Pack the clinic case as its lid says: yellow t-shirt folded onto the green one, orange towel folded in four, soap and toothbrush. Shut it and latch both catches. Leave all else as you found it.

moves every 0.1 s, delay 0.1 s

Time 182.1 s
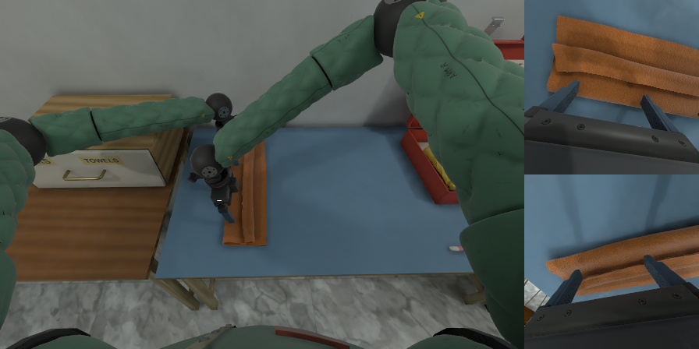C551 R479665348521598500499500600110e568536364 L479665408521598500501500400110e366586336 E500550

R503506499 L503506499
R505505499 L505506499
R508504499 L508504499
R511503499 L511502499
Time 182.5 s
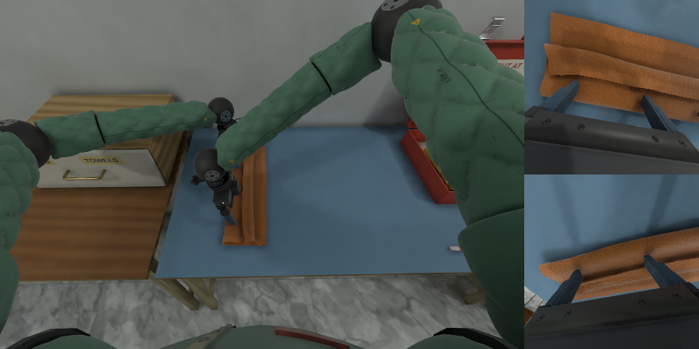C551 R481668348521598500499501600110e569538364 L480668408521598500501500400110e368588336 E500550

R512501499 L512501499
R512501499 L512500499
R512500499 L512499499
R512499499 L512499499
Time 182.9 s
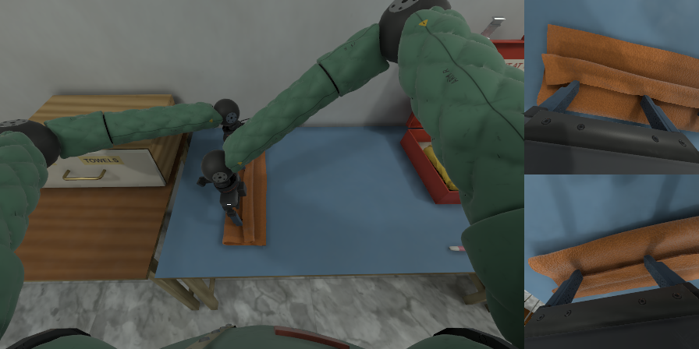C551 R486669348521598500499500600110e573538364 L485669408521598500501500400110e371589338 E500550

R511499499 L512499499
R511499499 L512499499
R512499499 L512499499
R512499499 L511499499
